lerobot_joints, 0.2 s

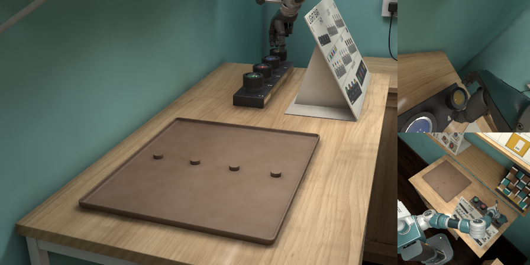R joints 63 140 -116 92 64 -48 107, -130 -715 99, 0 0 -100, -69 -72 0, 72, tips 15 3 124, 24 90 125, 7 91 126, -10 40 66, -21 39 59. Torso joints 777. Base. Camera 1321 112 494, -71 -58 -39, -62 78 -3
{"j1.pos": 62.7, "j2.pos": 139.7, "j3.pos": -115.6, "j4.pos": 92.4, "j5.pos": 64.5, "j6.pos": -47.7, "j7.pos": 107.2, "grip.pos": 75, "thumb_x.pos": 15.5, "thumb_y.pos": 3.4, "thumb_z.pos": 124.3, "index_x.pos": 24.1, "index_y.pos": 90.4, "index_z.pos": 125.0, "middle_x.pos": 6.7, "middle_y.pos": 90.9, "middle_z.pos": 125.6, "ring_x.pos": -9.7, "ring_y.pos": 39.9, "ring_z.pos": 65.8, "little_x.pos": -21.4, "little_y.pos": 38.8, "little_z.pos": 59.4, "t1.pos": 776.7, "forward.pos": 0.0, "left.pos": 0.0, "turn_left.pos": 0.0}

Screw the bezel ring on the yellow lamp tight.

{"j1.pos": 64.2, "j2.pos": 138.5, "j3.pos": -117.6, "j4.pos": 91.5, "j5.pos": 63.0, "j6.pos": -47.1, "j7.pos": 108.8, "grip.pos": 76, "thumb_x.pos": 15.3, "thumb_y.pos": 3.4, "thumb_z.pos": 124.2, "index_x.pos": 24.1, "index_y.pos": 90.4, "index_z.pos": 125.0, "middle_x.pos": 6.6, "middle_y.pos": 90.8, "middle_z.pos": 125.6, "ring_x.pos": -9.7, "ring_y.pos": 39.8, "ring_z.pos": 65.8, "little_x.pos": -20.7, "little_y.pos": 39.4, "little_z.pos": 59.5, "t1.pos": 776.7, "forward.pos": -0.1, "left.pos": 0.2, "turn_left.pos": 0.0}
